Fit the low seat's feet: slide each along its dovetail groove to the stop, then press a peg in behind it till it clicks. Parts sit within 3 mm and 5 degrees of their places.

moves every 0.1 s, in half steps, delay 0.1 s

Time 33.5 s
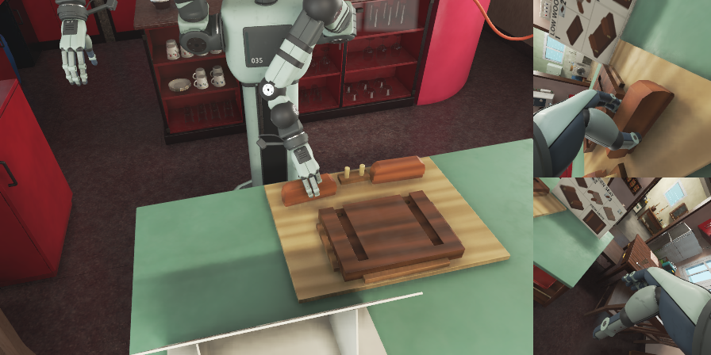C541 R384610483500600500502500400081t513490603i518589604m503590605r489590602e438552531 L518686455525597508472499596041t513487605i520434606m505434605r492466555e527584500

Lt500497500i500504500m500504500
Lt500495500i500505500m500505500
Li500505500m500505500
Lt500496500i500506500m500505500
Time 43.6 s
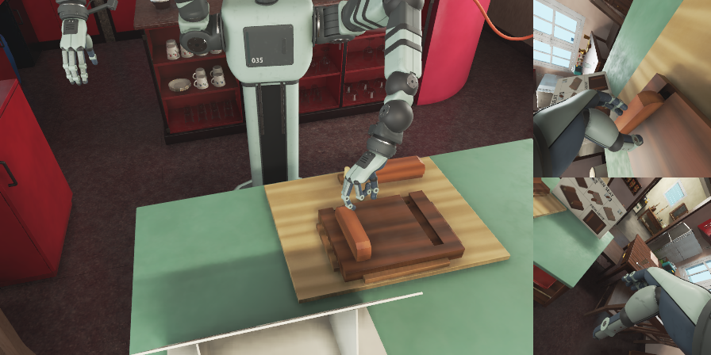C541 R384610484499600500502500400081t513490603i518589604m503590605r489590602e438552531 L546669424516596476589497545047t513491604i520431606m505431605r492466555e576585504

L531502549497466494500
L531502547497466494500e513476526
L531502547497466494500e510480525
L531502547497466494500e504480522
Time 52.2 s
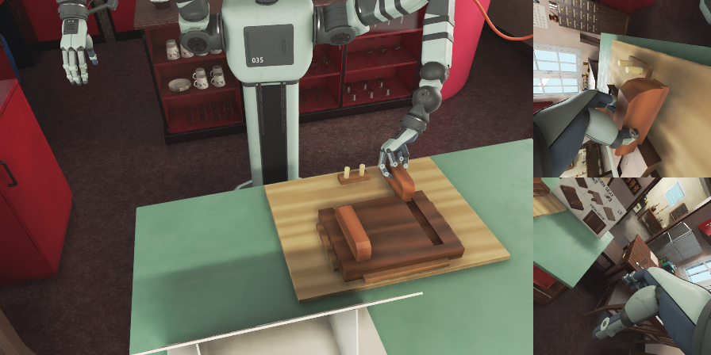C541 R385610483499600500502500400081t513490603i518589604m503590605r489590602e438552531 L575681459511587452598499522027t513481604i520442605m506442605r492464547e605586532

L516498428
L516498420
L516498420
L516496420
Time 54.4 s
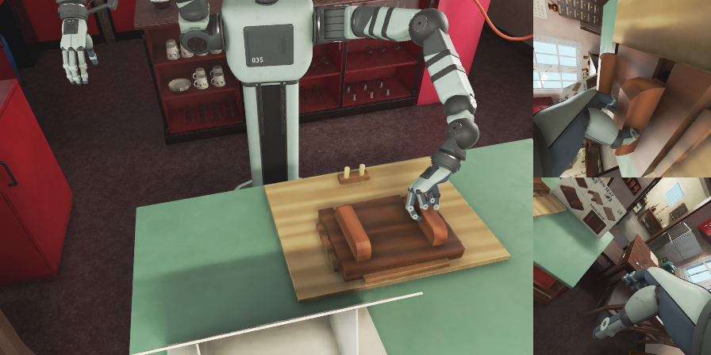C541 R385610484499600500502500400081t513490603i518589604m503590605r489590602e438552531 L583682421510587452598500521027t515482604i520442605m506442605r492464547e594604508

Li500499500
Lt499500500i500499500m499499500
Lt499501500i500498500m500498500
Lt499504500i500494500m500494500r500501501
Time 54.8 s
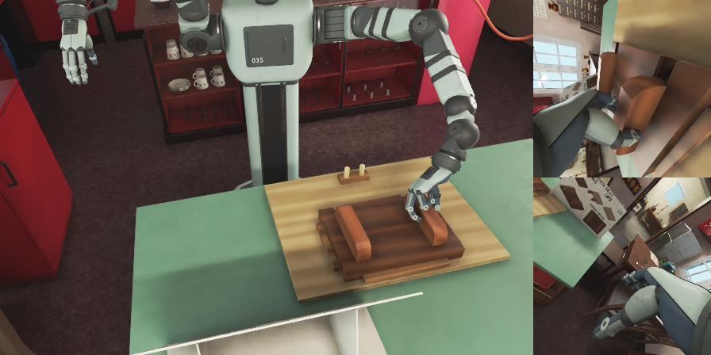C541 R385610483499600500502500400081t513490603i518589604m503590605r489590602e438552531 L583681421510587452598500521031t515484605i521441605m506441605r492464547e594604508

Lt498505500m500494500r500501504
Lt498503500i499496500
Lt499500500r500501505
L498490502t499499500r500501505
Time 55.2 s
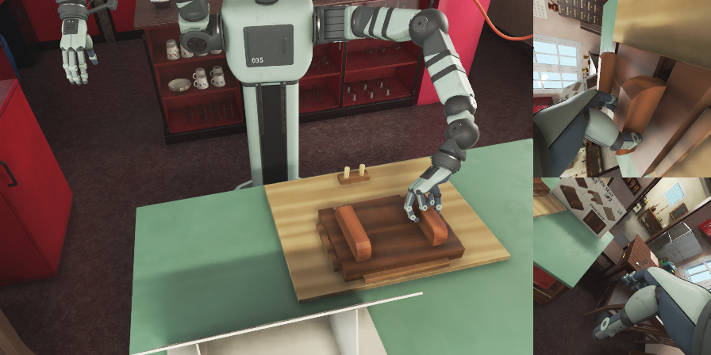C541 R385610483499600500502500400081t513490603i518589604m503590605r489590602e438552531 L583681421511587452598500521041t513488605i520435605m506435605r492465551e594604508

L498476502
L495456509
L491440520t500499500i500501500m500501500
L483446540506506499500t500495500i500504500m500504500
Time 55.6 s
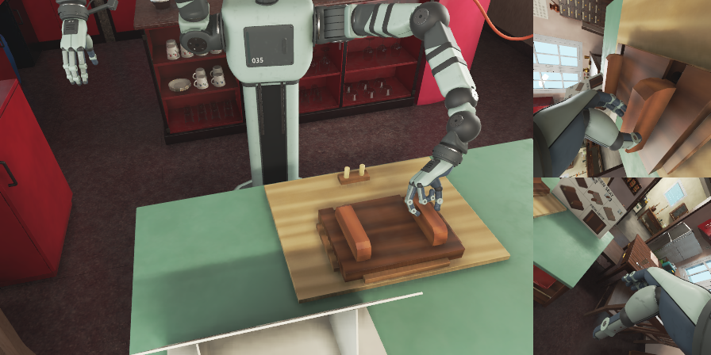C541 R385610483499600500502500400081t513490603i518589604m503590605r489590602e438552531 L582675422511587452598500521040t513487605i520435605m506434605r492466555e594600509

L472472558512512500500i500505500m500505500
L462494574518516501500t500495500m500505500
L454508585522520500500t500496499m500502499
L449512592522522500500t500501500m500501500
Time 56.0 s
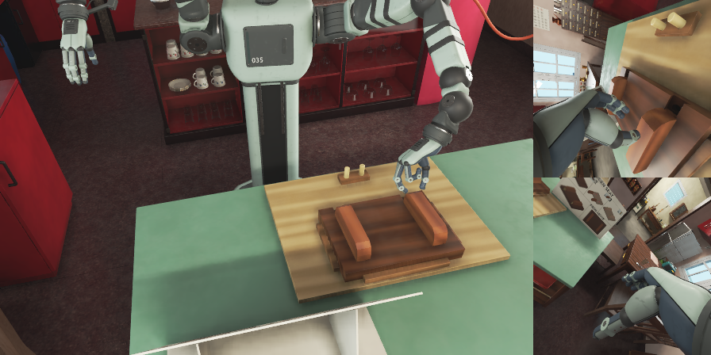C541 R385610484499600500502500400081t513490603i518589604m503590605r489590602e438552531 L576670436506592460599498512030t513482605i520440605m506439605r492466555e595589515

L449512592523520502500t500499500i500501500m500501500
L450512594525522502500t500491498i500505499m499505499r500500499e494476513
L449512592524522500500t499500500i500501500m499500500
L452514588522520500500t500501500i500499500m500499500r500500501
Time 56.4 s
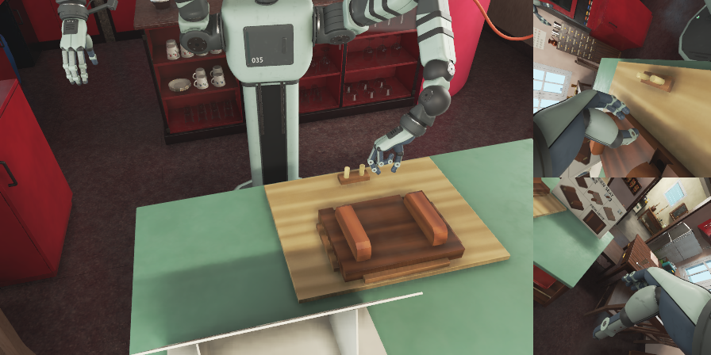C541 R385610483499600500502500400081t513490603i518589604m503590605r489590602e438552531 L564673457500597476600498494023t513478604i520443605m505442605r492466555e593582519

L457516577520518500500r500500501
L467518557514514502500
L484518533508508501500
L493516516
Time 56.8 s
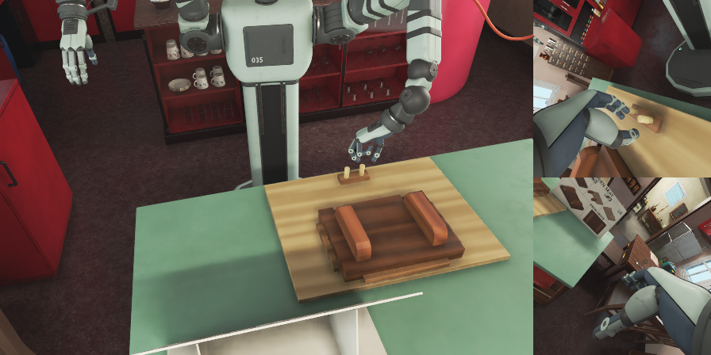C541 R384610483500600500502500400081t513490603i518589604m503590605r489590602e438552530 L556677472498599489598500483028t513481604i520440605m505440605r492466555e590578519

L497512507
L500506502
L500502500
hold
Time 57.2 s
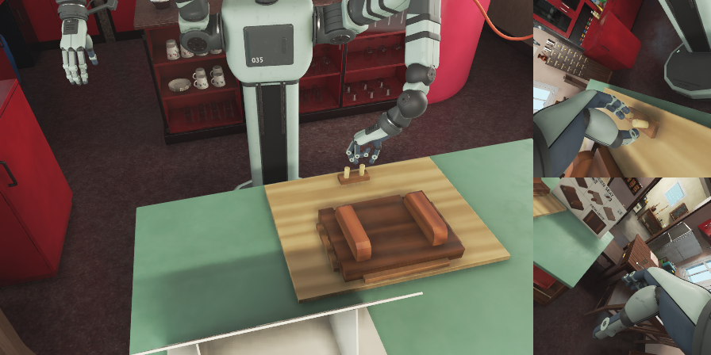C541 R385610483499600500502500400081t513490603i518589604m503590605r489590602e438552530 L556680473498599490598500482028t513481604i520440605m505440605r492466555e590579518

hold
L500510502
L499522504500500502500
L498528502t500495500i500502500m500502500r500500499
L500524502500502500500t500499500i500501500m500501500r499500500
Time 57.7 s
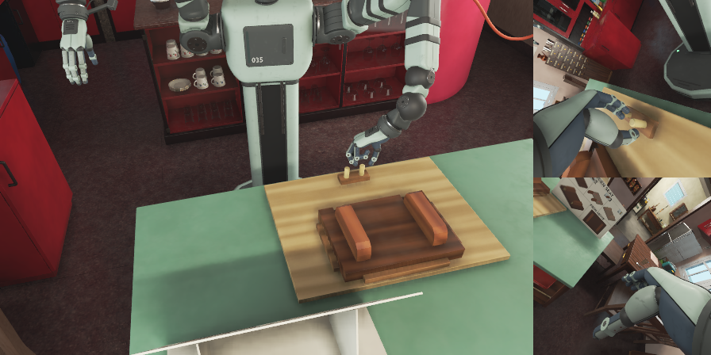C541 R384610483499600500502500400081t513490603i518589604m503590605r489590602e438552531 L556682473498599490598500482028t513481604i520440605m505440605r492466555e590581516

L500514502t500499500
L498504502500500500500t500494499i500503499m500503499r500500499
Lt500501500i500500501m500500501r501500500
Lt500496500i500502500m500502500
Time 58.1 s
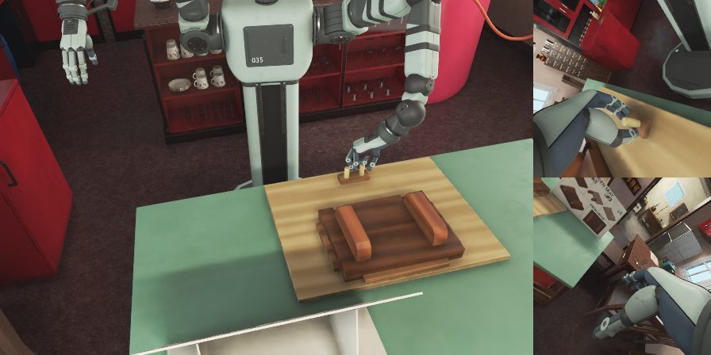C541 R385610483499600500502500400081t513490603i518589604m503590605r489590602e438552531 L556686473498600490598501481024t513478604i520442605m505442605r491466555e590583514

Lt500501501i500500501m500500501r500500501
Lt500497501i500504500m500504500
Lt500497500i500505500m500505500
Lt500495500i500506500m500505500
Lt500495500i500506500m500505500
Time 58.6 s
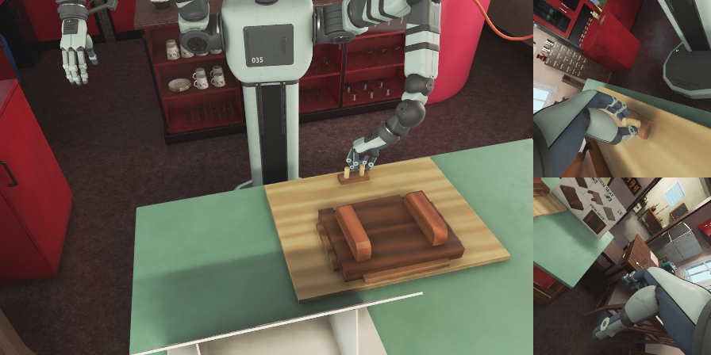C541 R385610483499600500502500400081t513490603i518589604m503590605r489590602e438552531 L556686473498600490598501481017t513475605i520446606m505446605r492466555e590583514

Lt500495500i500506500m500505500
Lt500495500i500507500m500505500
Lt500497499i500502499m500501499
Lt501491497i499504498m500503498r500500499
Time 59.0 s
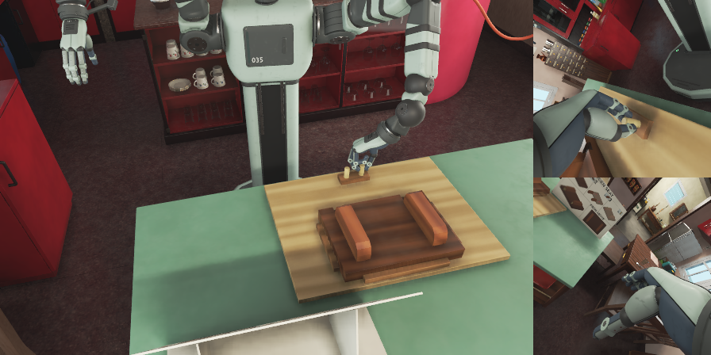C541 R384610483499600500502500400081t513490603i518589604m503590605r489590602e438552531 L556686473497600490598501481008t513472605i520451606m505450606r492466556e590583514

Lt501485495i498505497m499505497r500500497
Lt501485494i498507497m499506497
L500496502t501485495i498508497m500507497
L500488502r500500498
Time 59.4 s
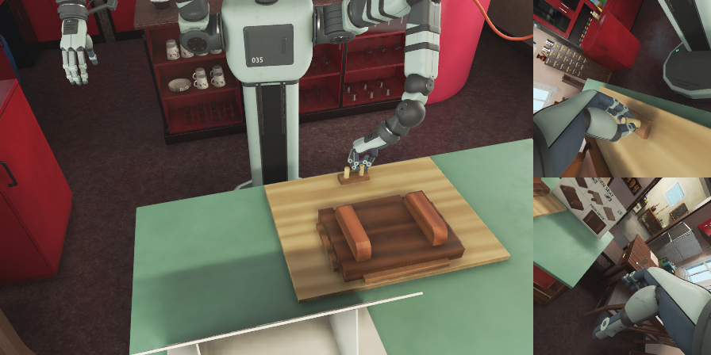C541 R385610483499600500502500400081t513490603i518589604m503590605r489590602e438552531 L556686473498600490598501481006t513470604i520451605m505450605r492466553e590583514

L500476502r500500498
L502460498r500500498
L509450492
L522460476r500500498
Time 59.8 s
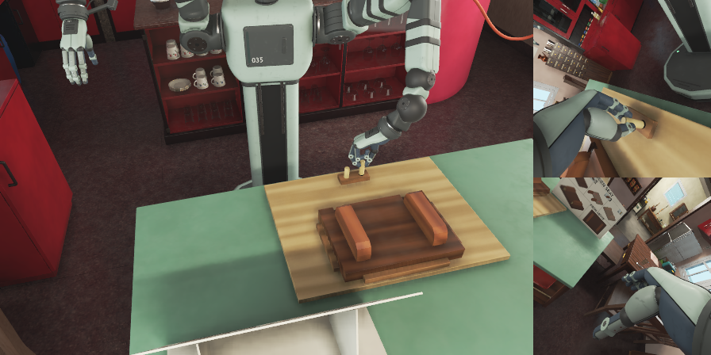C541 R385610483499600500502500400081t513490603i518589604m503590605r489590602e438552531 L556681472497600490598501481006t513470604i520452605m506450605r492466551e590580517

L537478459
L551490442498500500500
L559496433r500499498
L561500430498500498500
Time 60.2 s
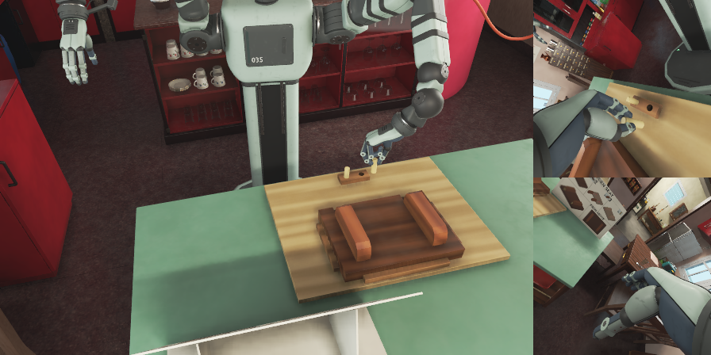C541 R384610483499600500502500400081t513490603i518589604m503590605r489590602e438552530 L563675463497599490598501481006t513470604i520452605m506450605r492466549e591582516

L559500433498500498500
L546504441
L536510449498500498500t502486495m499508497r500499499
L522514464
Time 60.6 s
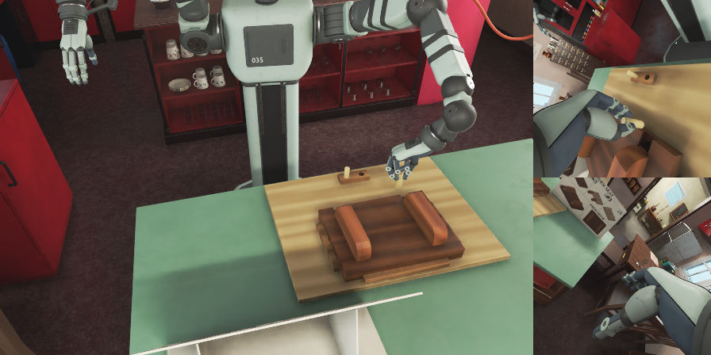C541 R385610483499600500502500400081t513490603i518589604m503590605r489590602e438552531 L576676448498599489598500481006t513470604i520452605m506450605r492465548e592594509

L509512480498500500500
L503508491
L500506498
L498504502
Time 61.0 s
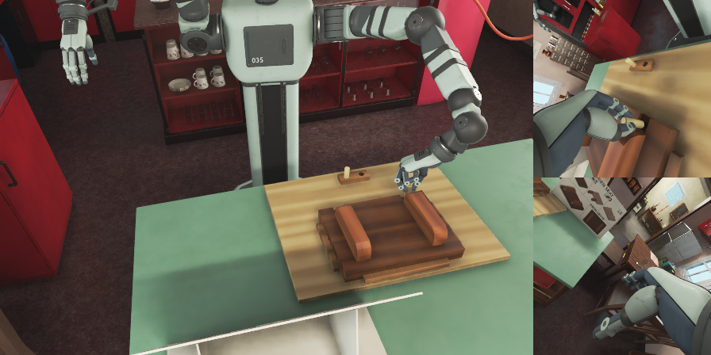C541 R385610483499600500502500400081t513490603i518589604m503590605r489590602e438552531 L579679442498599488598500481006t513470605i520452605m505451605r492464547e591602506

L498502502
hold
hold
hold
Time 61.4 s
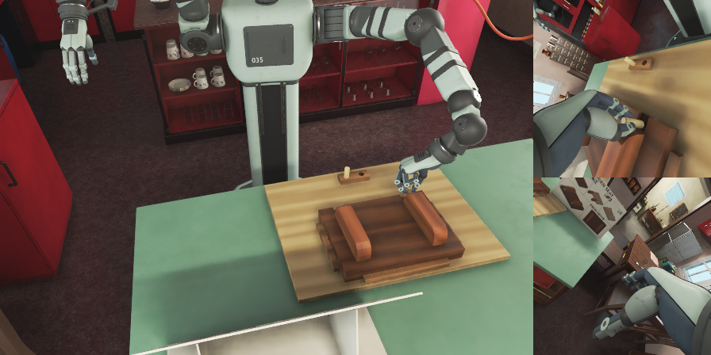C541 R385610483499600500502500400081t513490603i518589604m503590605r489590602e438552531 L579679442498599488598500481006t513470605i520452605m505451605r492464547e591603505

L500502502500500502500
L502504500503500504500
L504506499
L502508502502500502500
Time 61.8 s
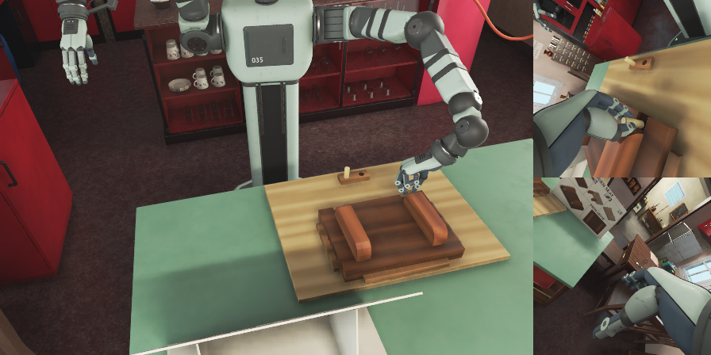C541 R385610483499600500502500400081t513490603i518589604m503590605r489590602e438552531 L579680442496599489598502481006t513470605i520452605m505451605r492464547e591604505

L500508502t500486495m500507497r500499500
L498506502
L498502502
hold
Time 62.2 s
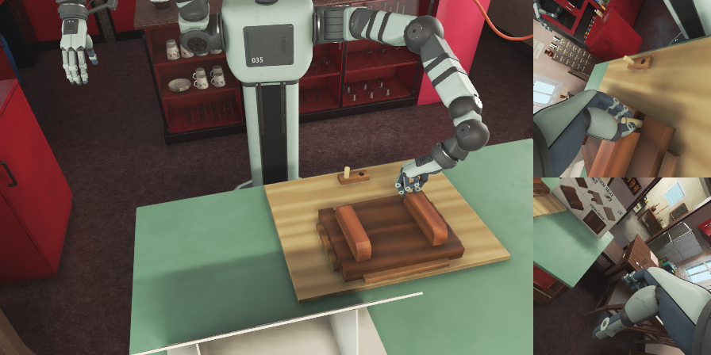C541 R385610484499600500502500400081t513490603i518589604m503590605r489590602e438552531 L580682442496599490598502481006t514470605i520452605m505451605r492463547e591607504

L500502502
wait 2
Lt499489496i499506498m500505497
Lt500496499i500502499m500502499
Lt500501500i500499500m500499500
hold
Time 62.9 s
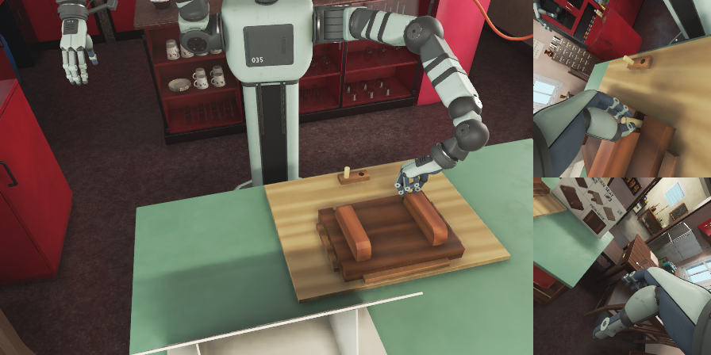C541 R384610483499600500502500400081t513490603i518589604m503590605r489590602e438552531 L580682442496599490598502481007t514470605i520451606m505450605r492463547e591607504

Lt500501500i499499500
Lt499502500m500499500
Lt499504500i500497500m500497500
Lt499508500i500494500m500493500r500501502
Lt498511500i500492499m500492499r500502505
Lt497511500i500495500m500496500r500502505
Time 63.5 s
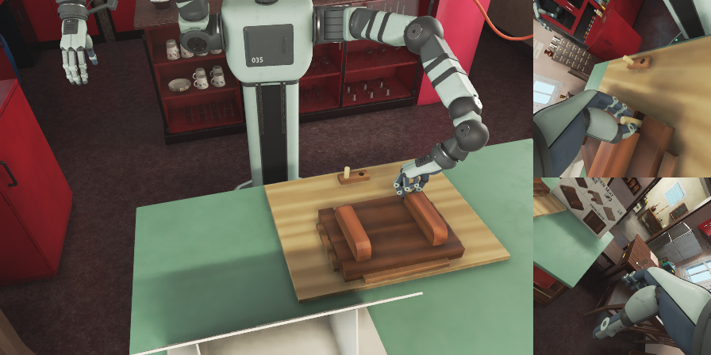C541 R384610483499600500502500400081t513490603i518589604m503590605r489590602e438552531 L580682442496599490598502481016t515474604i520445606m505445605r492464548e591607504

Lt497510500i500498500r500502506
Lt496508500r500501504
Li500501500
L499492504499498504500t500498501
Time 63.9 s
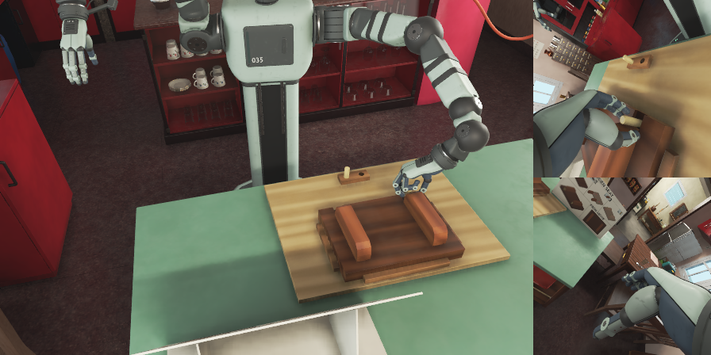C541 R385610483499600500502500400081t513490603i518589604m503590605r489590602e438552531 L580682442496599490598502481029t512484604i520442605m505442605r492466554e591607504

L499484504499496506500t501495501r500500501
L501474504498494511500
L503470504497492517500
L511478506495490519500
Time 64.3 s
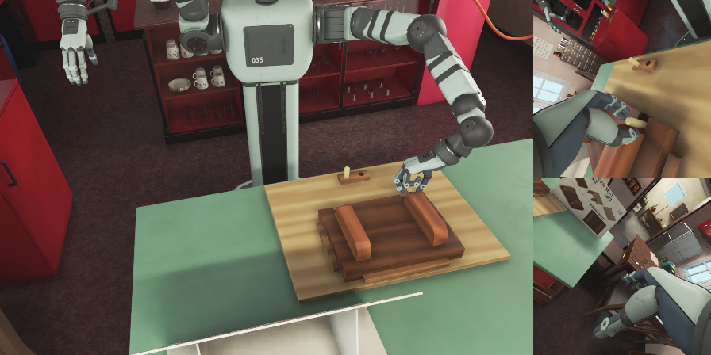C541 R385610483499600500502500400081t513490603i518589604m503590605r489590602e438552531 L580678442489599489598509485025t512480605i520442605m505442605r492466555e593607506

L519490507496490521500
L517498507497492517500
L513500506498494511500
L507500505
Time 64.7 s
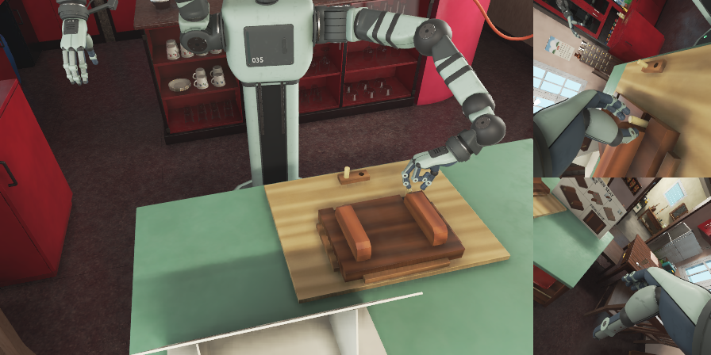C541 R385610483499600500502500400081t513490603i518589604m503590605r489590602e438552531 L583677443477596485597522491024t513479605i520442605m505442605r492466555e599611510

L501502504
L496500503500500500500
L498500502
hold
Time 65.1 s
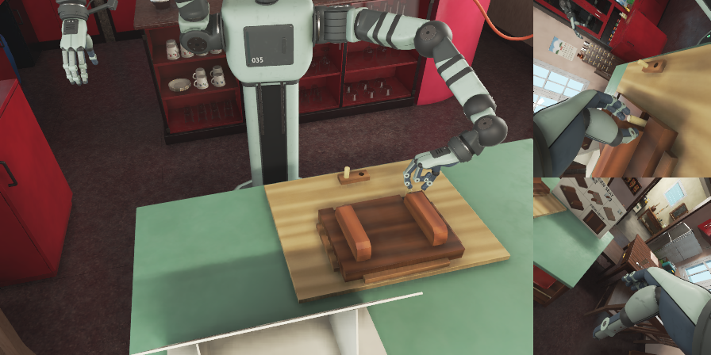C541 R385610483499600500502500400081t513490603i518589604m503590605r489590602e438552531 L584677443476596485597523492024t513479605i520442605m505442605r492466555e600613511

L498498502
hold
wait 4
L496498503
hold
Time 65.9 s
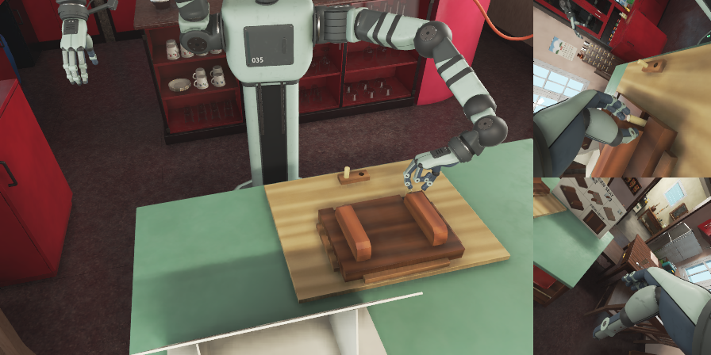C541 R385610483499600500502500400081t513490603i518589604m503590605r489590602e438552531 L584677443476596485597523492024t513479605i520442605m505442605r492466555e600613511

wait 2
L499500504
L499504504
L499506504
L499506504
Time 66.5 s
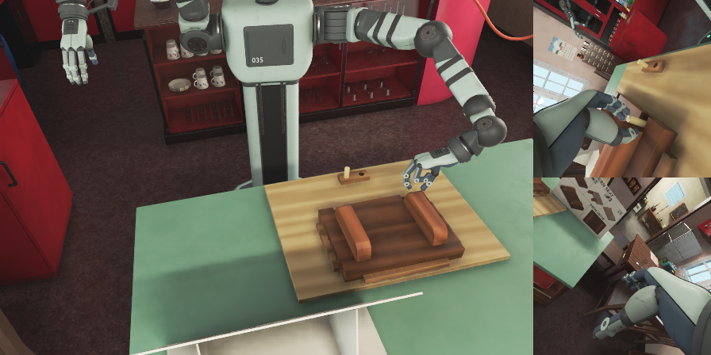C541 R385610483499600500502500400081t513490603i518589604m503590605r489590602e438552531 L583678443476596485597523492024t513479605i520442605m505442605r492466555e600613511

L498506502
L500506502
L501510504
L501516504
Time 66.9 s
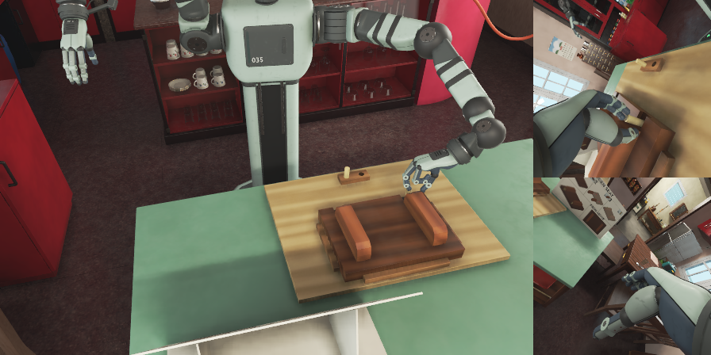C541 R385610484499600500502500400081t513490603i518589604m503590605r489590602e438552531 L584679443476596484597523492024t513479605i520442605m505442605r492466555e600614511

L501522504500498500500
L499522504
L501526506
L501530506
